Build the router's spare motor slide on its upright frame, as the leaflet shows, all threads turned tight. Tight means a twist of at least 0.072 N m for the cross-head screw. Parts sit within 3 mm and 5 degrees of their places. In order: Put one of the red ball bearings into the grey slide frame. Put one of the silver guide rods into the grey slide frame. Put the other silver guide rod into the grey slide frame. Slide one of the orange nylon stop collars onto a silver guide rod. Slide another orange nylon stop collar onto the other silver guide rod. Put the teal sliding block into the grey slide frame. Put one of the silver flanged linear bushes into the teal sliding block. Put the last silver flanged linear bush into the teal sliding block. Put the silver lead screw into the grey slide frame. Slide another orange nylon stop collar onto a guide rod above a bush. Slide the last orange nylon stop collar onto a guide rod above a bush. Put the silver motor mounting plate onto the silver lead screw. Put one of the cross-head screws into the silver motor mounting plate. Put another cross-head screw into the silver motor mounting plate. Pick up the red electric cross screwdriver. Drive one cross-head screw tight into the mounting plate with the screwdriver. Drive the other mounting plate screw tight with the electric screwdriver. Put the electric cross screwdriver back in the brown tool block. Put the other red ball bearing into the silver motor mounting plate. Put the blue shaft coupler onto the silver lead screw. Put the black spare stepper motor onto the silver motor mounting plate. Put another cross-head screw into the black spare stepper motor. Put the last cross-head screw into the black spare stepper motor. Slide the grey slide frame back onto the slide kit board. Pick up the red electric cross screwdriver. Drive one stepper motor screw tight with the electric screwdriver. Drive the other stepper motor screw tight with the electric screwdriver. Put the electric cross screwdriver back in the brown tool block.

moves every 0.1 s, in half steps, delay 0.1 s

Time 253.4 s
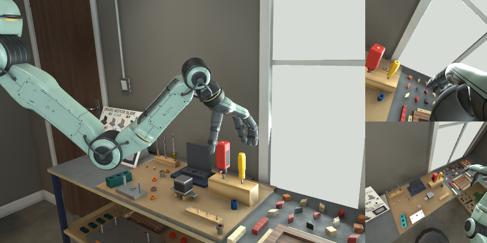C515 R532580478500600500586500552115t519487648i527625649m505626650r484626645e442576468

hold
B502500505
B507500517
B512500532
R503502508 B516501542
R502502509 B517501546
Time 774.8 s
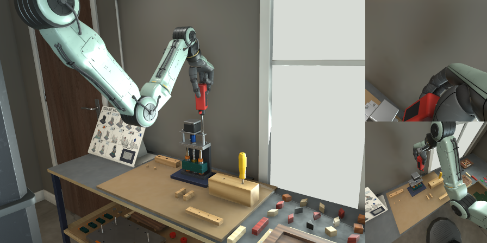C515 R516555575501600499557500582035t512528648i531579649m509584650r486552568e462554498

hold
Rt520533490
hold
Rt521534490
hold
R502508499498504501500t522534489
R502506499498494501500
R502504499498484501500
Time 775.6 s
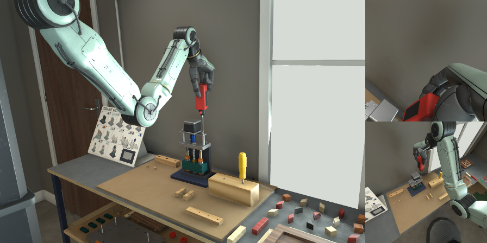C515 R516555575501600499556500583035t513527648i531580649m509584650r486552568e462554498

R502502499498482501500
R502500499500484500500t519534489i497485496
R500500500500492500500
R498498501500498500500
hold
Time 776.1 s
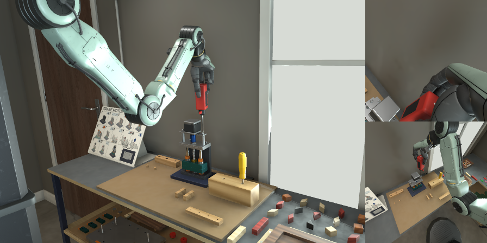C515 R517555575501600499540501591036t521527648i530582650m509583649r486552568e465553497

R500492500
R500484500
R500478500
R499478498
R499478498t501532490i499484495m499485494
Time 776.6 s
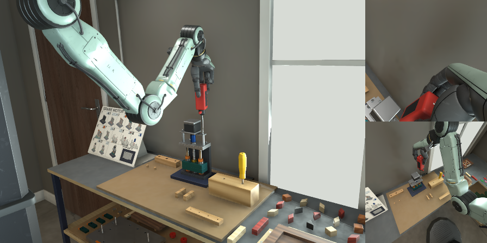C515 R517555575501600498539501592036t521527649i530582650m508583650r486552568e466553497

hold
R499478498500504500500
hold
R498504497498502501500
R500502500
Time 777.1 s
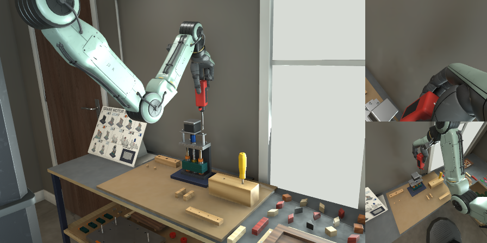C515 R517551575501600499541501591036t519527648i531582650m508583650r486552568e466552498

R500494500
R497472500500502500500
R494438502500506500500
R482420513500510500500
R455432534498512501500
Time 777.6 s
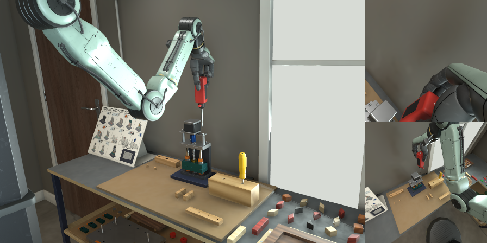C515 R516543576501600499544501590036t519527648i531582650m508583650r486552568e468547504

R434454552498514501500
R420476563497512500500
R425506560497512500500
R444544542500514500500
R467568523500512500500
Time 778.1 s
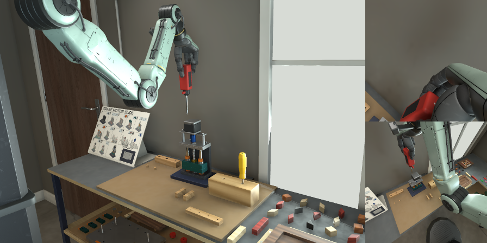C515 R498537590500600497555502584036t519527648i531582650m508583650r486552568e457545514

R489566508500508500500
R500548500
R500528497
R499510498
hold
